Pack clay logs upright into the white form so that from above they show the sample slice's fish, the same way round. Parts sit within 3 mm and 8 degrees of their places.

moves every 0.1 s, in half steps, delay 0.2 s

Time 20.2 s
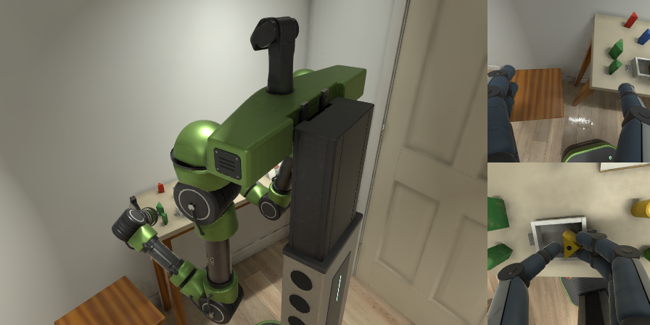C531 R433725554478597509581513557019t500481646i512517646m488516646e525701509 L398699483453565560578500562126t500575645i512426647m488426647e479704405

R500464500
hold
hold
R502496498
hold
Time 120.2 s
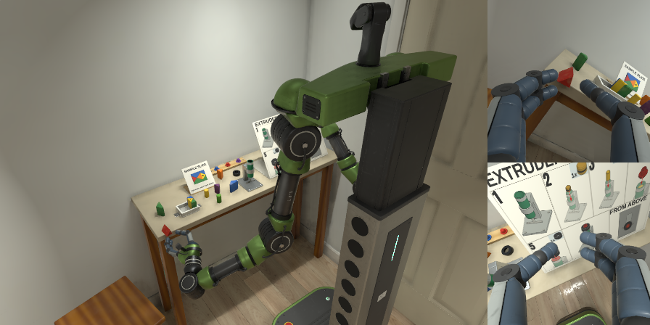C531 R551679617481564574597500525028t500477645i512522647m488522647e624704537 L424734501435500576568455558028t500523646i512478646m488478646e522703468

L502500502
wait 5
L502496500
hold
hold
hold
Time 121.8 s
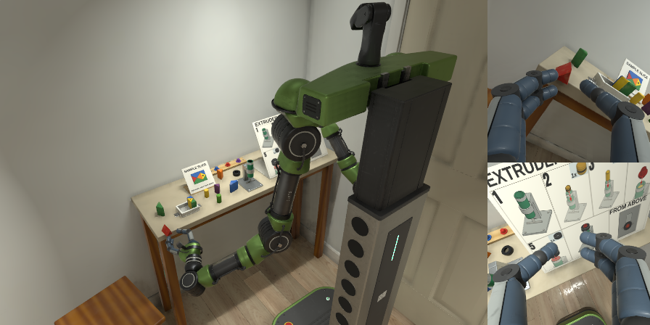C531 R551679616481564574597500525028t500477645i512522647m488522647e624704537 L423737505435500576568455558028t500523646i512478646m488478646e521702469

L474502530
L482500523
L489498514
hold
L500498502
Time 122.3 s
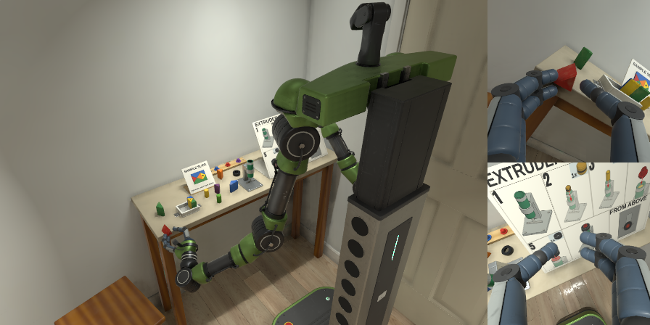C531 R551679616481564574597500525028t500477645i512522647m488522647e624704537 L418739511435500576568455558028t500523646i512478646m488478646e515701469

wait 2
Lt500491500i500507500m500508500
Lt500489500i500511500m500511500
Lt500498499i500501500m500501500
Lt500495498i500504499m500504499
Lt500499500i500502500m500501500
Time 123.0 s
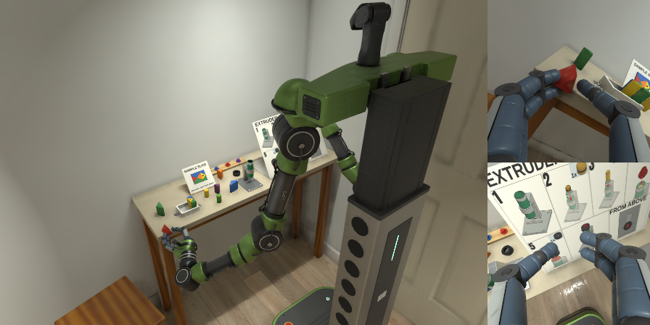C531 R551679616481564574597500525028t500477645i512522647m488522647e624704537 L417738512435500576568455558016t500517646i512483646m488483647e514701469

Lt500495499m500504499
Lt500495499i500504499m500504499
Lt500497499i500502499m500502499
Lm500501500
Lm500501500
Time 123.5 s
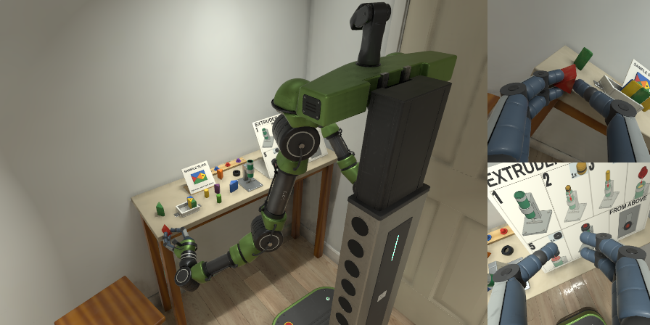C531 R551679616481564574597500525028t500477645i512522647m488522647e624704537 L417738512435500576568455558010t500513645i512486647m488487646e514701469

hold
Lt500498499
Lm500502499
Lt500497499
Li500503499
L502496500
L502492498
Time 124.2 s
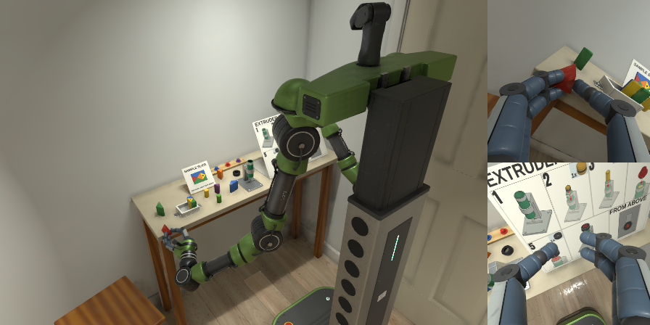C531 R551679616481564574597500525028t500477645i512522647m488522647e624704537 L417738512435500576568455558009t500513644i512486646m488487646e514701469

L502486498
L502480498
L502468502492500497500
L503450507481496493500
L505434517464492484500
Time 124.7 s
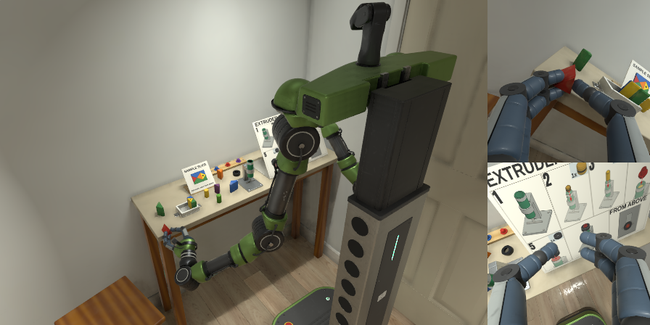C531 R551679616481564574597500525028t500477645i512522647m488522647e624704537 L417737512435500576568455558009t500513644i512486646m488487646e515701469

L509422532448488473500
L511418543438482463500t500497499
L512420549435478456500
L512426549437474452500t500498500i500502500
L509432550442472449500
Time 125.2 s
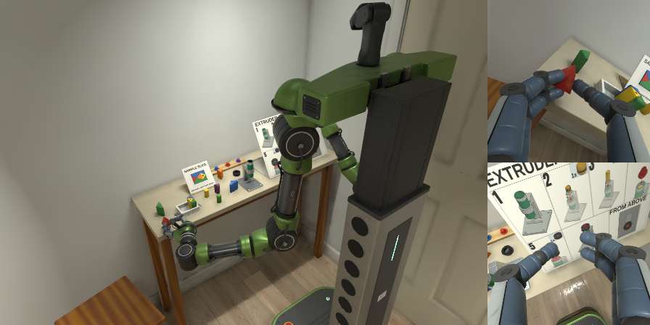C531 R551679616481564574597500525028t500477645i512522647m488522647e624704537 L418727516434528569559463572009t500512644i512486646m488487646e529703472

L507442550447470444500
L507450554452466439500i500503499m500502500
L507458562453462433500t500497499m500503500
L508464572455458423500t500496498i500504498
L508470581460454418500m500504499
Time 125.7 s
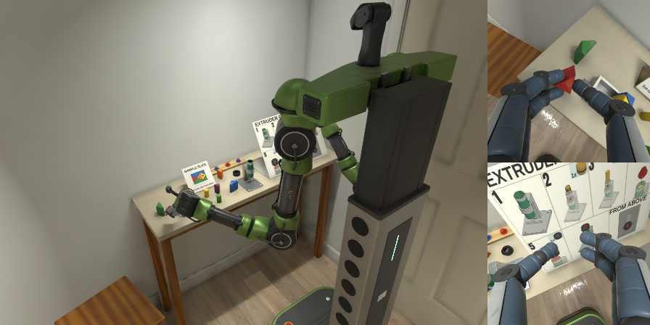C531 R551679616481564574597500525028t500477645i512522647m488522647e624704537 L419716526443574537534480592009t500513645i512486647m488487646e526703474

L511478587466452417500i500504499
L512484583472456426500t500496499
L513490573480464440500
L511494555489474459500
L508496534494484477500
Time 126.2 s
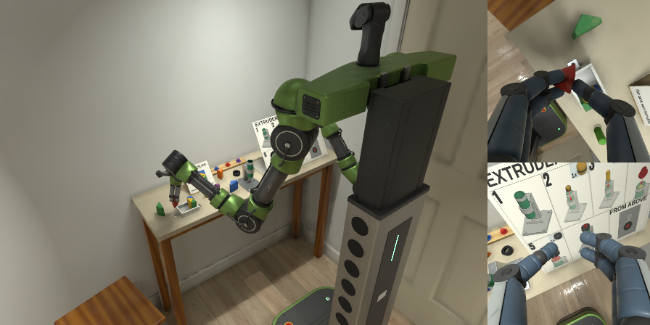C531 R551679617481564574597500525028t500477645i512522647m488522647e624704537 L421712541486599502499498600008t500512645i512486646m488488646e500695489

hold
hold
hold
hold
L504502499501502504500
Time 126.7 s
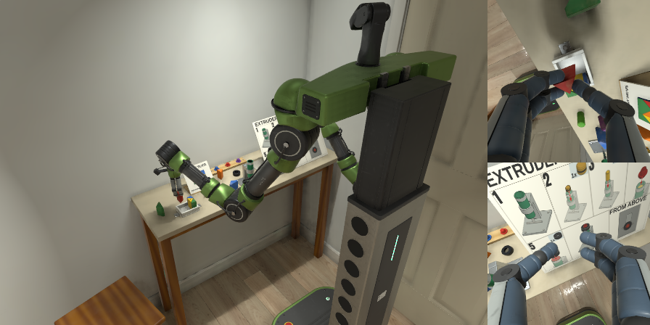C531 R551679616481564574597500525028t500477645i512522647m488522647e624704537 L423711548504600496487505599008t500512645i512486647m488488646e492690495

L504508499501504506500
L504514499501506508500
L504520499
L504528501
L504538501
L504544501
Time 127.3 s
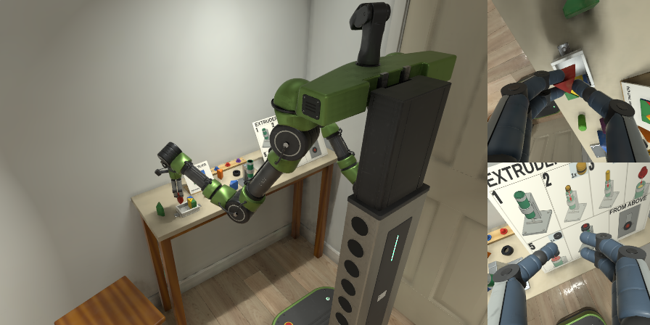C531 R551679616481564574597500525028t500477645i512522647m488522647e624704537 L423714548501600496489504599008t500512645i512486647m488488646e494691494

L502548500502500502500
L502542498
L500536498
L501528496
L500520498
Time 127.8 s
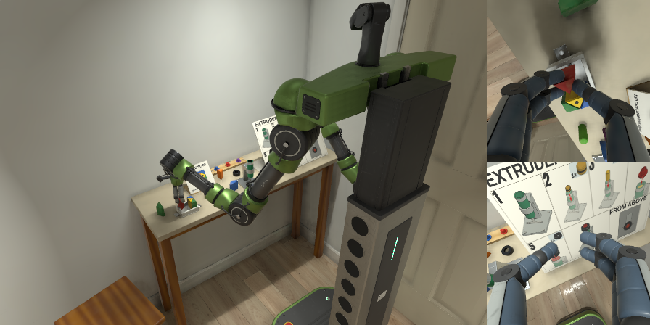C531 R551679616481564574597500525028t500477645i512522647m488522647e624704537 L423722548500600497490503599008t500512645i512486647m488488646e497693493

L502512498
L502504500
hold
hold
L502500500t500497499i500503499m500503499
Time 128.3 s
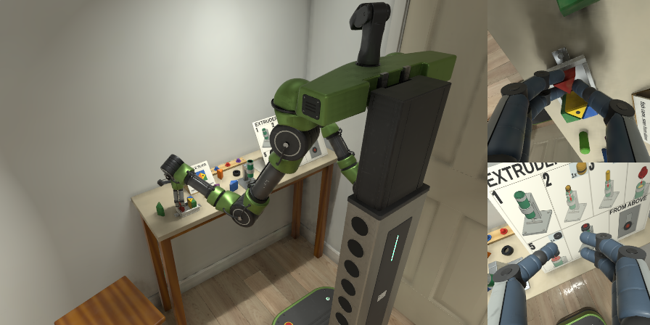C531 R551679616481564574597500525028t500477645i512522647m488522647e624704537 L423726548500600497490503599008t500512645i512486646m488488646e498694492

L502502498t500500499i500501499m500500499
L502504498t500505500i500498500m500496500
L502504498t500506500i500497500m500495500
L502500498t500506501i500496501m500495501
L502490500t500503501
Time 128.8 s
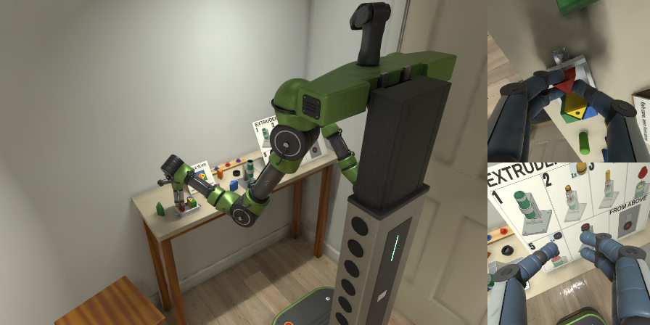C531 R551679616481564574597500525028t500477645i512522647m488522647e624704537 L423727548500600497490503599012t500515645i512486646m488486646e498694492

L502476500i500499500m500499500
L502462500
L500454498t500499500
L502452498
L502460498
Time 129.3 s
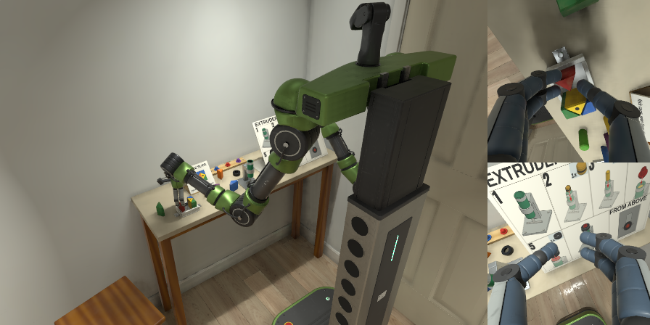C531 R551679616481564574597500525028t500477645i512522647m488522647e624704537 L423724548500600497490503599019t500519646i512483647m488483646e498693493

L502468498
hold
hold
hold
hold
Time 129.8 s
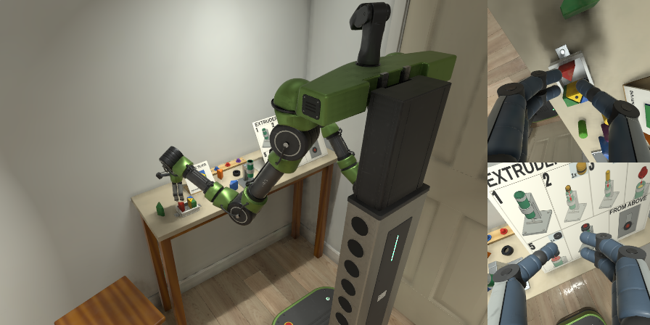C531 R551679616481564574597500525028t500477645i512522647m488522647e624704537 L423717548500600497490503599018t500518646i512483647m488483646e496692493

hold
L505496505498510502500t500507500i500493500m500493500
L508496510495520505500
L513496517492538511500
L517498519491554517500
L520498524490570523500
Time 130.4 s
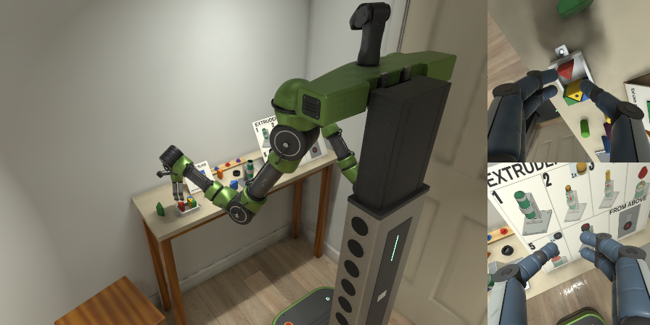C531 R551679616481564574597500525028t500477645i512522647m488522647e624704537 L424717549498600495496505600029t500524646i512478647m488477646e496692494

L522500524491582527500
L522502524492590531500
L522502522494592532500
L521504520498594532500
L521506520503592531500
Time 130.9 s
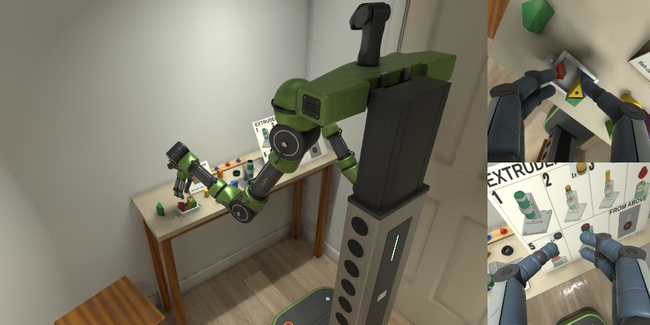C531 R551679617481564574597500525028t500477645i512522647m488522647e624704537 L427717553478597495543514589032t500525646i512476647m488476646e498692496

L521508520507588528500
L519508520508578524500
L516508515507562519500
L512506512506546513500
L509504508505528509500
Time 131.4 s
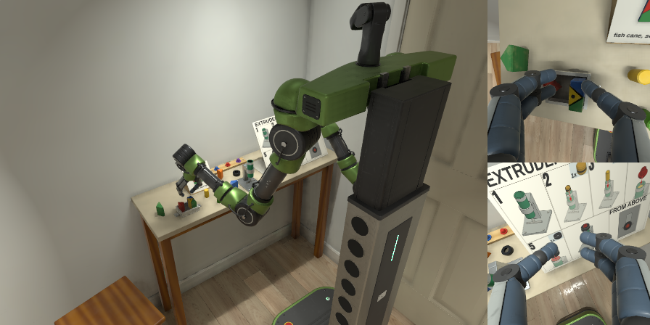C531 R551679616481564574597500525028t500477645i512522647m488522647e624704537 L430719558462591516582526551032t500525646i512476647m488476646e503695494

hold
hold
hold
hold
L502504500498500498500
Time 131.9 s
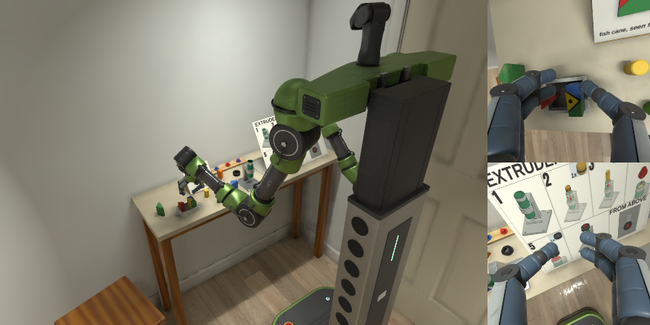C531 R551679617481564574597500525028t500477645i512522647m488522647e624704537 L431720560460588525588529538032t500525646i512476647m488476646e504696493

L500510500
L500520500497500495500
L500530500495500493500
L500538500
L502538500497502495500
L502532498
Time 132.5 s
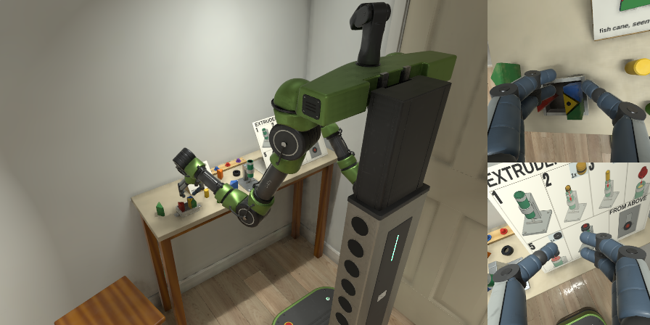C531 R551679617481564574597500525028t500477645i512522647m488522647e624704537 L431723560463590523589527537032t500525646i512476647m488476646e504695494

L502524498
L502514498
hold
hold
hold
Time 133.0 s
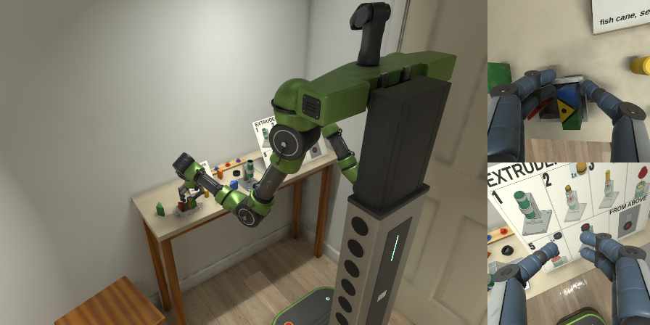C531 R551679616481564574597500525028t500477645i512522647m488522647e624704537 L431729560465591522590526536032t500525646i512476647m488476646e504695494

hold
Lt500494500i500505500m500505500
hold
Li500505500
Lt500496500i500505500m500505500
Lt500497499i500501500m500501500
Lt500496498i500501499m500501499
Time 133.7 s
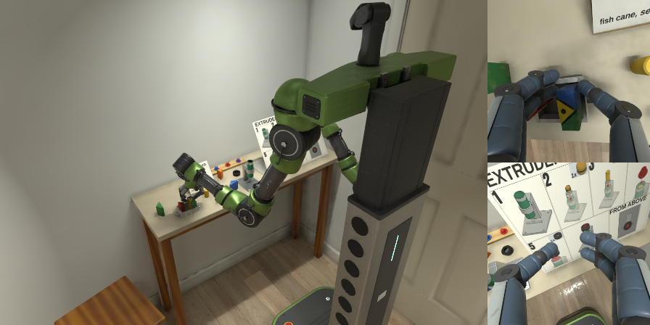C531 R551679617481564574597500525028t500477645i512522647m488522647e624704537 L431729560465591522590526536023t500520646i512480647m488480646e504696494

hold
hold
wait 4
L500494498
L500492498
hold
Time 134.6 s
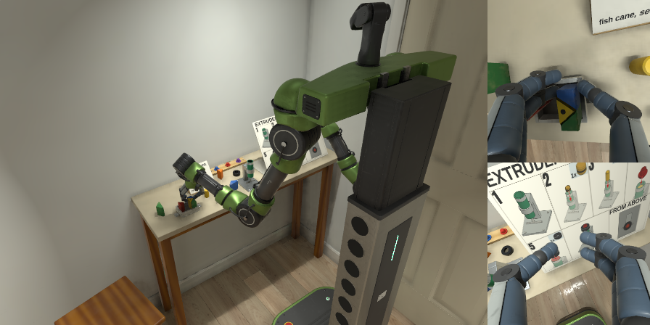C531 R551679617481564574597500525028t500477645i512522647m488522647e624704537 L431729560465591522590526536020t500520645i512483646m488482646e504696494

Lt500499500
hold
hold
L502500502497504495500m500501500
L501502504496506489500
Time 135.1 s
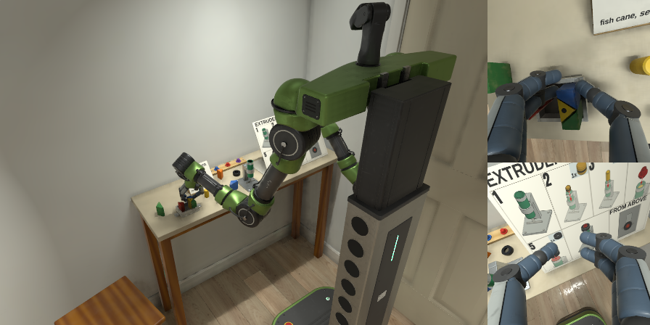C531 R551679616481564574597500525028t500477645i512522647m488522647e624704537 L431728560465591522590526536018t500518645i512483646m488481646e504695494

L501502504496506489500
L500502502497504493500
L500502500m500502500
hold
Lt500499500
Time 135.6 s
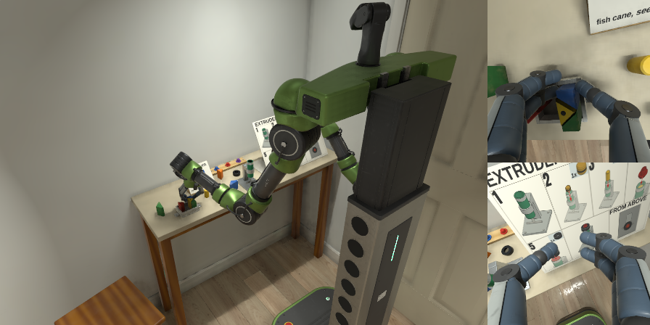C531 R551679617481564574597500525028t500477645i512522647m488522647e624704537 L431729561470593521592522533018t500517645i512483646m488481646e501694495

hold
L502500500i500501500
hold
hold
hold
Lm500501500
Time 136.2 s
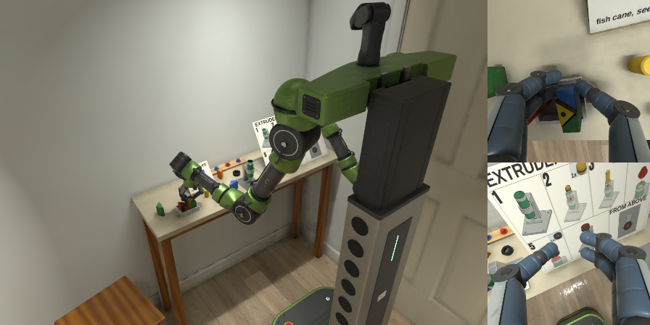C531 R551679616481564574597500525028t500477645i512522647m488522647e624704537 L431729561470593521592522533018t500517645i512484646m488481646e501694496

Lm500501500
Lt500502500i500498500m500498500
Lt500503500i500496500m500497500
Lt500505500i500495500m500496500
hold
Lt500504500
Li500498501
Lt500502501
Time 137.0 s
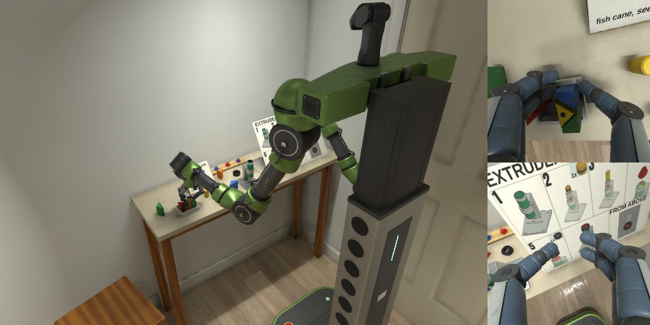C531 R551679617481564574597500525028t500477645i512522647m488522647e624704537 L431730561470593521592522533027t500522645i512479646m488477646e501694496

L502496498i500498501
L502490498
L502482498504498503500
L503468492505492505500
L503452482509484508500
L504448476502468500500
L505458474491444484500
